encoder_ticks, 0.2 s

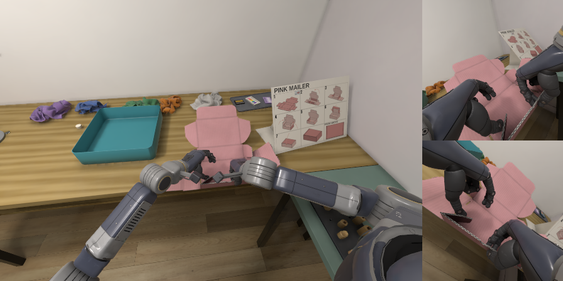R joints 58 63 -101 116 28 -76 65, 458 -172 43, 1 0 -100, 100 -3 1, 0, tips 14 38 123, 23 51 125, 5 51 124, -10 43 56, -22 42 51. L joints 24 32 -63 93 35 -46 20, 516 -81 67, 9 -50 -86, -84 43 -34, 52, tips 15 -14 125, 24 -82 126, 7 -82 125, -10 -40 66, -21 -39 59. Torso joints 537. Base. Head -10 43. Camera 114 -16 603, 71 -13 -69, -18 -98 0
2712,2765,904,3370,2365,1188,2785,0,14,38,123,23,51,125,5,51,124,-10,43,56,-22,42,51,2318,2415,1334,3105,2450,1529,2271,52,15,-14,125,24,-82,126,7,-82,125,-10,-40,66,-21,-39,59,537,0,0,2048,1930,2542

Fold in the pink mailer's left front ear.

2711,2766,907,3367,2372,1189,2781,0,17,71,106,18,31,114,4,33,112,-10,42,56,-22,42,51,2320,2411,1333,3107,2449,1529,2269,53,17,-13,125,24,-82,126,7,-82,125,-10,-40,66,-21,-39,59,537,0,0,2048,1929,2542
